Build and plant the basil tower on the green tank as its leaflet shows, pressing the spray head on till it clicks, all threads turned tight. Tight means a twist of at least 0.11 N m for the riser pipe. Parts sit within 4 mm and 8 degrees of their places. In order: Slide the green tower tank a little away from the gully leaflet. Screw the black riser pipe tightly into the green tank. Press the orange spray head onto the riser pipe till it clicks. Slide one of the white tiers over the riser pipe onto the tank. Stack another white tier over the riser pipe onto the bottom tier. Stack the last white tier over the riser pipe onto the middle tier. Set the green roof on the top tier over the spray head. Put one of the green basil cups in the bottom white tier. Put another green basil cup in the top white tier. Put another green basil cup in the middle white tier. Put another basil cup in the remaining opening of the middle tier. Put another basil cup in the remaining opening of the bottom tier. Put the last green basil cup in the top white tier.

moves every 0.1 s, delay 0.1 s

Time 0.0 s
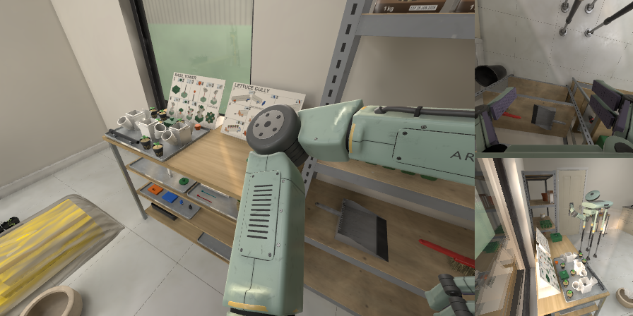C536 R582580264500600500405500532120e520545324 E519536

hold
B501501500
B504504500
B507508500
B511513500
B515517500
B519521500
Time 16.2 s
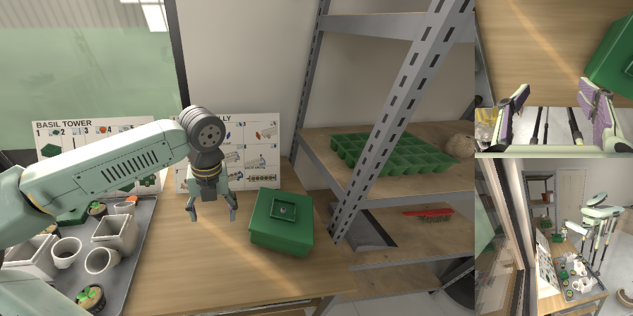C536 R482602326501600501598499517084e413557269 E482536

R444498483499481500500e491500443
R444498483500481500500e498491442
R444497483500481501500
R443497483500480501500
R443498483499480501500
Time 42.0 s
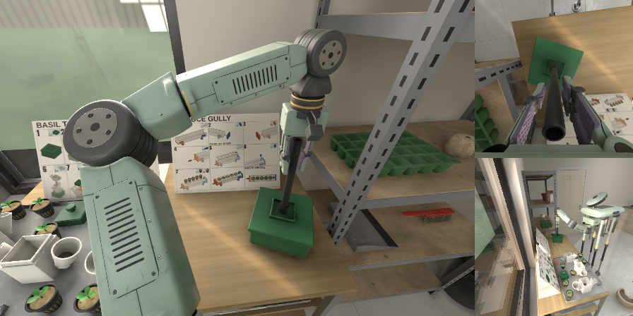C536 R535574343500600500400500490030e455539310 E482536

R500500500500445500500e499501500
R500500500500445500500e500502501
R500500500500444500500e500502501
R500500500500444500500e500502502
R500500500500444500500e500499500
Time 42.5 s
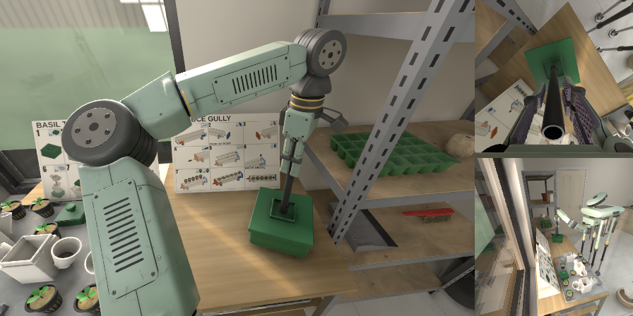C536 R535574343500600500454500411030e455539310 E482536

R500500500500444500500e500501500
R500500500500444500500e500499499
R500500500500444500500e500500500
R500500500500445500500e500500500
R500500500500444500500e500499499
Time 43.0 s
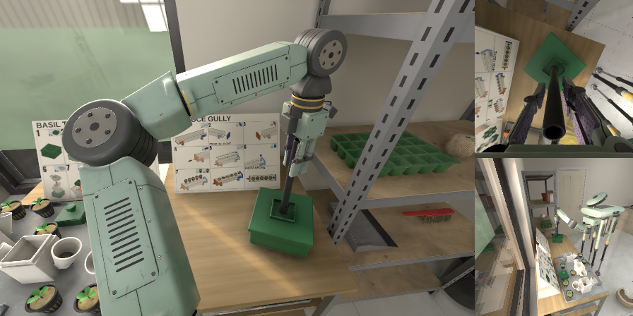C536 R535574343500600500549500413030e455538310 E482536

R500500500500443500500e500500500
R500500500500443500500e500498499
R500500500500445500500e500500500
R500500500500448500500e500499499
R500500500500465500500
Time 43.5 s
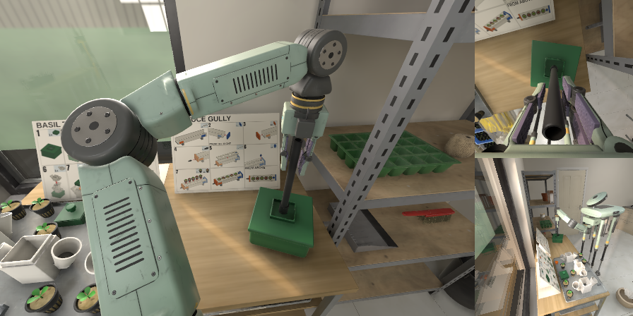C536 R535574343500600500600500494030e455538310 E482536

R500500500500486500500e500500500
hold
hold
R500500500500501500480
hold
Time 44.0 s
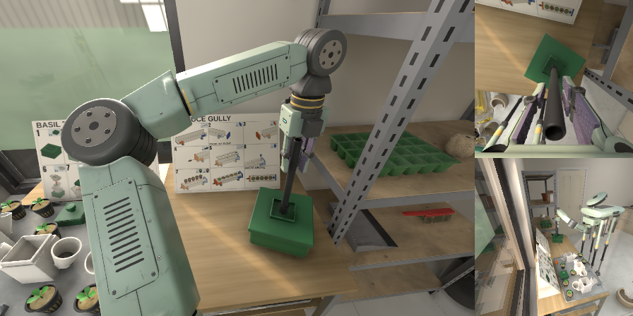C536 R535574343500600500597500525030e455538310 E482536

hold
hold
hold
hold
R500500500500503500492
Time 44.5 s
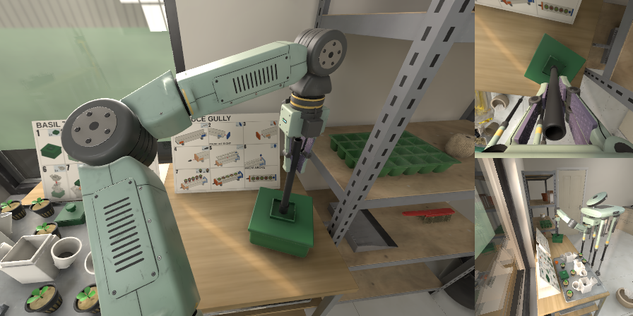C536 R535574343500600500597500524018e455538310 E482536

R500500500500522500500
R500500500500543500500
R500500500500554500500
R500500500500556500500
R500500500500557500500e502511507
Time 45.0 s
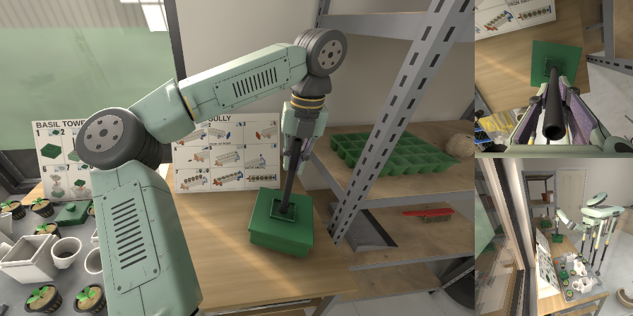C536 R535574343500600500597500476018e456544314 E482536

R500500500500556500500e500505503
R500500499500555500500e499501500
R500500500500557500500e499499499
R500500500500557500500e500500500
R500500500500556500500e499498498
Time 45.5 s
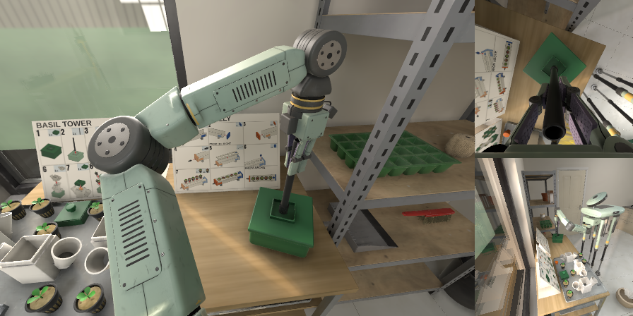C536 R535574343500600500532500405018e456547316 E482536

R500500500500557500500e500502501
R500500499500556500500e500500500
R500500500500557500500e500501501
R500500500500557500500e500499499
R500500500500557500500e500498499
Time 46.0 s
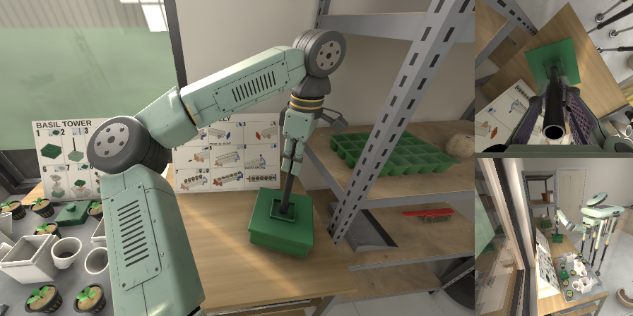C536 R535574343501600500438500422018e456547316 E482536

R500500500501555500500e500500500
R499500500501557500500e500501501
R500500500500556500500e501503502
R500500500500557500500e500498499
R500500500500556500500e501503502
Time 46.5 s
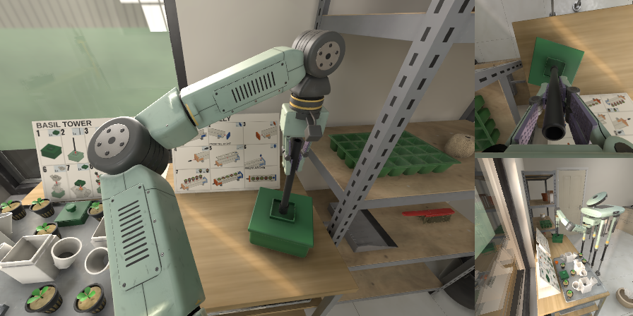C536 R535575343501600500401501511018e456548316 E482536

R499500500500556500500e502508505
R500500500500553500500e502504503
R500500500500533500500
R500500500500514500500
hold
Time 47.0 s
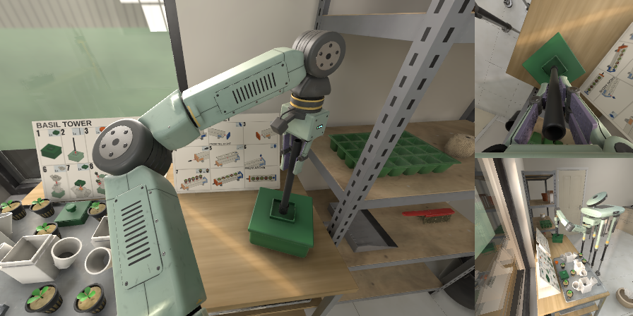C536 R535575343500600499445501583018e456549317 E482536

hold
R500500500500500500512
hold
hold
hold
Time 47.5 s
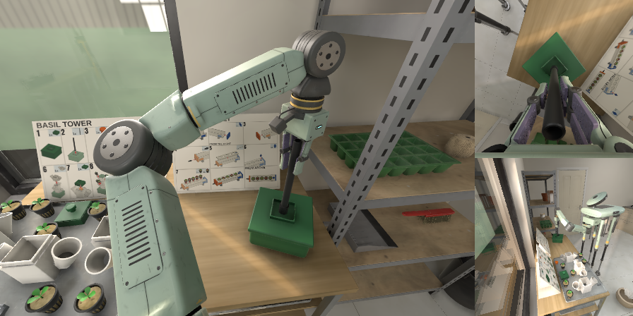C536 R535575343500600499447501585026e456549317 E482536

R500500500500496500500
R500500500500478500500
R500500500500458500500
R500500500500446500500e495476484
R500499500500445500500
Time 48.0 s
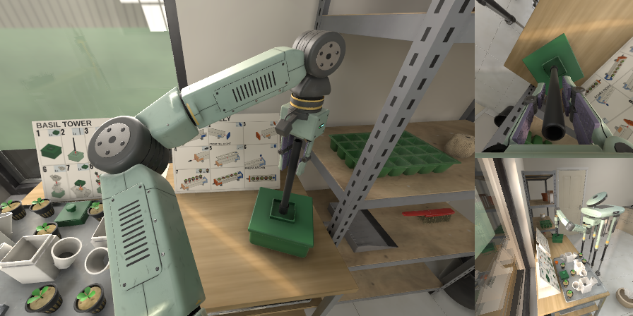C536 R535575343500600499424501565030e456546315 E482536

R499499500500444500500e497483488
R500500500500445500500e498492494
R500501500500443500500e499499499
R500500500500444500500e499499499
R500500500500443500500e499500500
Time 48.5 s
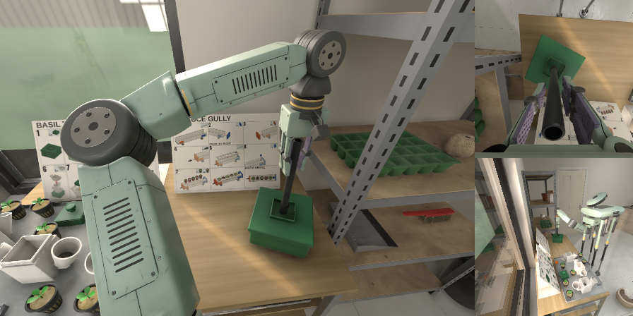C536 R535574343500600500404500473030e455538310 E482536

R500500500500444500500e500500500
R500500500500444500500e500502501
R500500500500443500500e500503502
R500500500500445500500e500503502
R500500500500444500500e500499499
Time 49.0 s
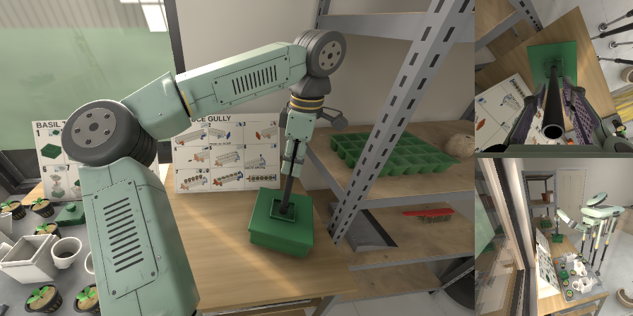C536 R535574343500600500471500404030e455539310 E482536

R500500500500444500500e500500500
R500499500500443500500e500498499
R500500500500444500500e500500500
R500500500500445500500e500501501
R500500500500444500500e500499499
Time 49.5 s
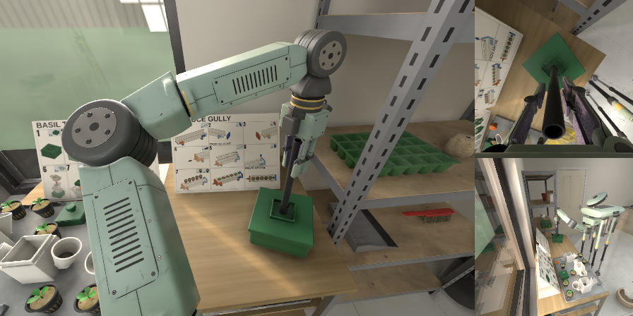C536 R535574343500600500564500423030e455538310 E482536

R500500500500444500500e501500500
R500500500500445500500e500499499
R500500500500444500500e500500500
R500500500500444500500e500500501
R500500500500443500500e500499499
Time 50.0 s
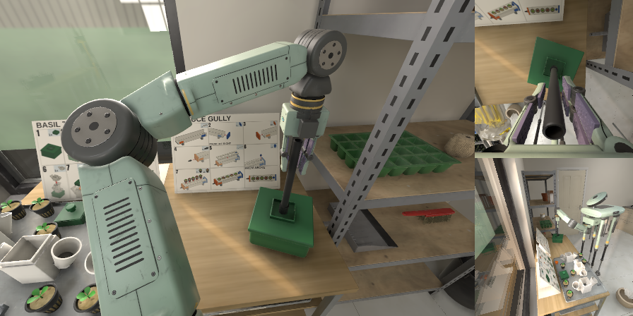C536 R535574343500600500599500511030e455538310 E482536

R500500500500445500500e500500500
R500500500500443500500e500499499
R500500500500444500500e500500500
R500500500500448500500
R500500500500467500500
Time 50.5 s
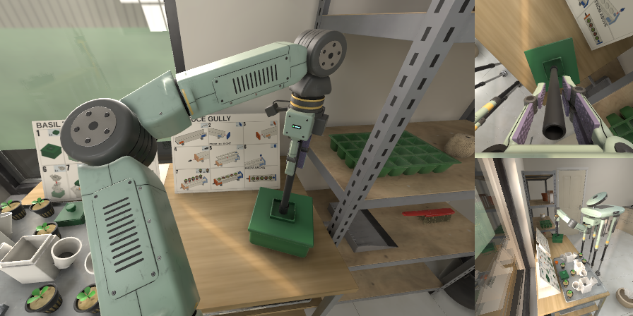C536 R535574343500600500544500590030e455538310 E482536

R500500500500487500500
R500500500
hold
R500500500500500500480
hold
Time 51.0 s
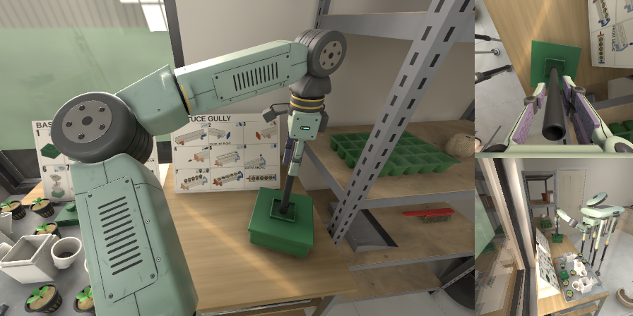C536 R535574343500600500516500599030e455535308 E482536

R500500500
hold
hold
hold
R500500500500504500500e500505504
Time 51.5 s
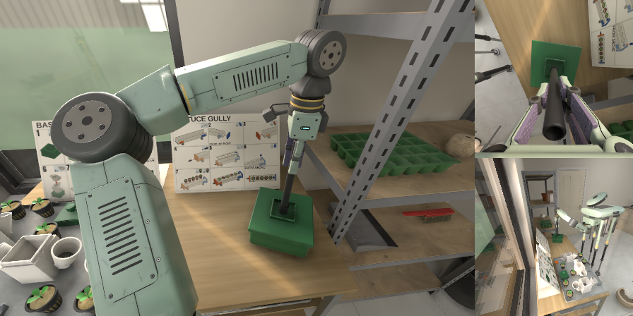C536 R535574343500600500516500599018e455535308 E482536

R500500500500522500500e500513509
R500500500500542500500
R500500500500554500500
R500500500500556500500
R500500500500557500500
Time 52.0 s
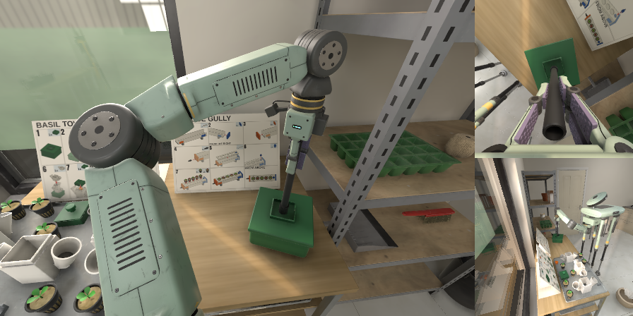C536 R535574343499600500560500580018e455541312 E482536

R500500500500556500500e502511507
R500500500499556500500e500502501
R500500500499555500500e500500500
R500500500500555500500e500501501
R500500500500555500500e500503502
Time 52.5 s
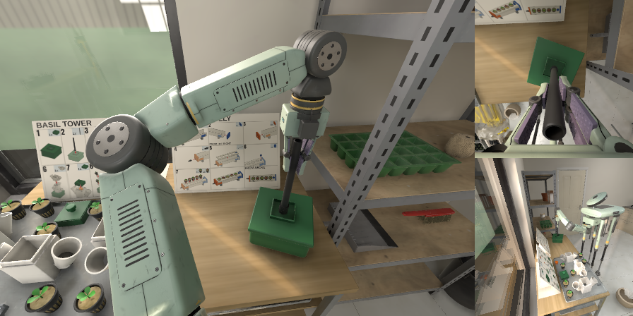C536 R535575343500600500600500493018e456546315 E482536

R500500500500556500500e500498499
R500500500500556500500
R500500500500556500500e499500499
R500500500500557501500e501499500
R500500499500556500500e499496498
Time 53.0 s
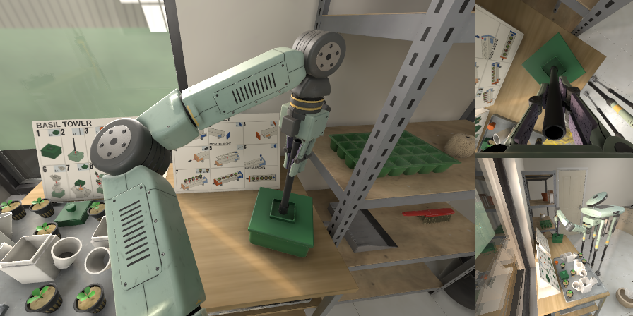C536 R535575343500600500550500413018e456548316 E482536

R500500500500555500500e500502501
R500500500500555500500e500501500
R500500500500557500500e499499499
R500500499500556500500e499500500
R500500499501556500500e498498498
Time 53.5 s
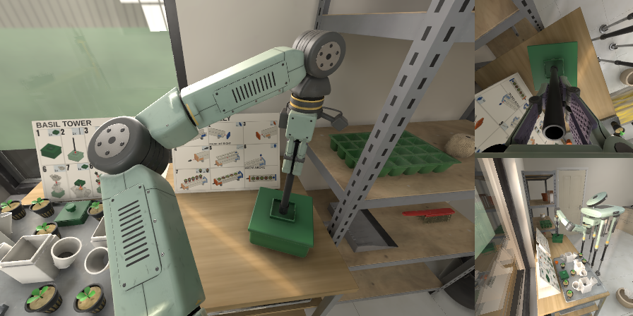C536 R535575343500600500454500411018e456547316 E482536

R500500500500556500500e500503501
R500501500500556500500e500500500
R500501500500555500500e499501500
R499501500500556500500e499499499
R500501500500556500500e500498499
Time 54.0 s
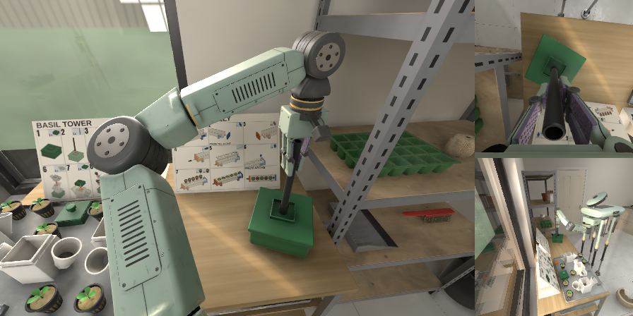C536 R535575343501600500401501489018e456547316 E482536

R500501500500557500500e500500500
R500501500500556500500
R500501500500552500500
R500501500500533500500
R500501500500514500500
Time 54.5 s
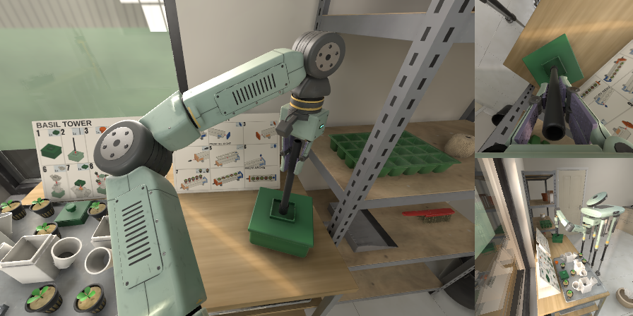C536 R535575343500600499435501576018e457550318 E482536

hold
hold
R500501500500501500529
hold
hold
